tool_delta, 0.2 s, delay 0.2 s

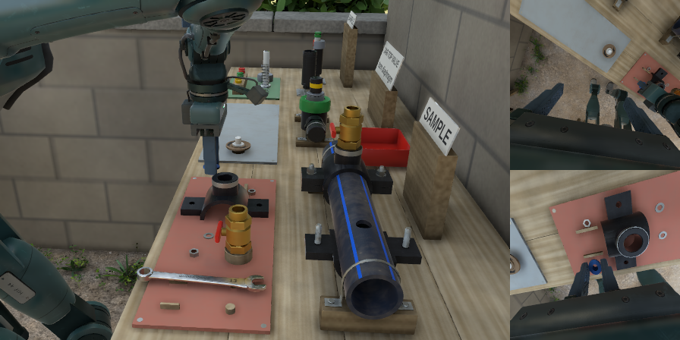R -73 355 784, 1 100 1, -6 1 -100, 21. L -122 150 989, 0 100 0, 30 0 -95, 110. Base. Camera 413, 0 42 91, 100 -1 0

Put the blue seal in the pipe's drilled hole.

R559560441500500500499 L500500500
